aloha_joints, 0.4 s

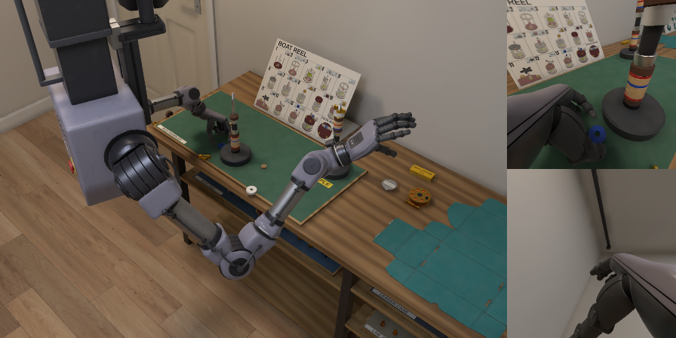R joints 26 14 111 138 30 -136, 684 -318 495, 92 -36 -18, 16 -9 98, 96, tips 15 -12 123, 26 105 124, 5 106 125, -16 106 122, -40 102 103. L joints 6 37 78 70 -57 -8, 485 424 35, -6 -49 -87, -100 2 6, 29, tips 15 -16 124, 23 -77 126, 5 -43 74, -11 -40 66, -27 -37 59. Torso joints 491. Base. Camera -134 -1170 1369, 32 68 -66, 90 -44 -1
[0.101, 0.638, 1.368, 1.225, -0.992, -0.147, 0.30, 0.015, -0.016, 0.124, 0.023, -0.077, 0.126, 0.005, -0.043, 0.074, -0.011, -0.040, 0.066, -0.027, -0.037, 0.059, 0.451, 0.250, 1.929, 2.407, 0.527, -2.369, 1.00, 0.015, -0.012, 0.123, 0.026, 0.105, 0.124, 0.005, 0.106, 0.125, -0.016, 0.106, 0.122, -0.040, 0.102, 0.103, 0.491, 0.000, 0.000, 0.000]

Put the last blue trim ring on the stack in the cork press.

[0.116, 0.614, 1.323, 1.219, -0.984, -0.185, 0.20, 0.015, -0.022, 0.124, 0.023, -0.070, 0.125, 0.005, -0.043, 0.074, -0.011, -0.040, 0.065, -0.027, -0.037, 0.059, 0.451, 0.252, 1.929, 2.409, 0.527, -2.369, 1.00, 0.015, -0.012, 0.123, 0.026, 0.105, 0.124, 0.005, 0.106, 0.125, -0.016, 0.106, 0.122, -0.040, 0.102, 0.103, 0.491, 0.000, 0.000, 0.000]
